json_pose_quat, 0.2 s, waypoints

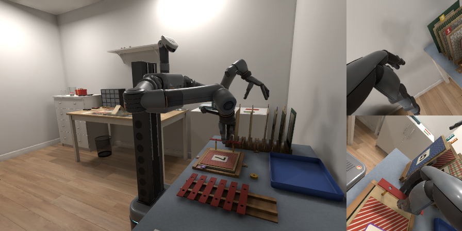R 495 -237 72, 1 -1 -100, -2 100 -1, 15, tips 17 30 123, 25 62 124, 6 62 124, -14 42 56. L 598 154 233, 0 0 -100, -100 0 0, 96, tips 17 13 122, 29 -106 123, 6 -107 125, -18 -107 121. Base. Camera 655 -1051 348, -46 87 -19, 89 46 -3
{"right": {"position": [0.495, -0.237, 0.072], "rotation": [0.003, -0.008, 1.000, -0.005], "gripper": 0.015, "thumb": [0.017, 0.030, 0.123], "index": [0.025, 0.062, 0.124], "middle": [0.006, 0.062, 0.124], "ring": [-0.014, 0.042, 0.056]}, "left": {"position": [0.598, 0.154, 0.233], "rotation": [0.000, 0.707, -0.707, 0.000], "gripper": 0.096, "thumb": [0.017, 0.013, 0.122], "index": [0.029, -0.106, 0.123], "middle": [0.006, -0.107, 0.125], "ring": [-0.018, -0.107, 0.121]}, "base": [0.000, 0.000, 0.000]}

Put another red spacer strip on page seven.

{"right": {"position": [0.495, -0.239, 0.068], "rotation": [0.006, -0.008, 1.000, -0.012], "gripper": 0.001, "thumb": [0.019, 0.041, 0.120], "index": [0.025, 0.057, 0.123], "middle": [0.006, 0.057, 0.122], "ring": [-0.013, 0.042, 0.057]}}
